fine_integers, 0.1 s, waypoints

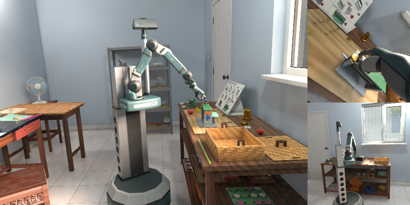R 303 441 170, -7 -12 -99, 50 85 -14, 0, tips 32 78 94, 30 113 120, 5 40 64. Base. Camera 1685 -710 543, -86 47 -20, 48 87 -5
30348,44103,16965,-8160,-29892,2094,0,3234,7821,9423,3020,11315,11992,531,4003,6382,0,0,0

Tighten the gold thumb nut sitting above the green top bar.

30923,43927,18348,-8214,-29888,2080,0,3312,7885,9467,2820,11115,12092,534,4041,6414,-11,0,1
